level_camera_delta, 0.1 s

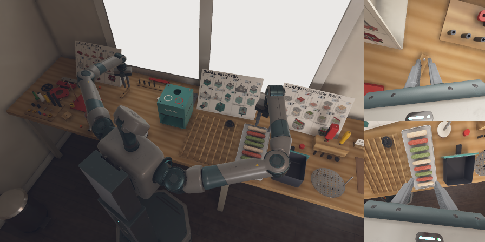R 399 1128 850, 0 100 0, 80 0 -61, 62. L -487 1390 1482, 0 100 0, 100 0 3, 21. Base. Camera 1446, -3 78 62, 100 4 0

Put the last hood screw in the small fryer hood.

R500500500 L500510500 B500500500
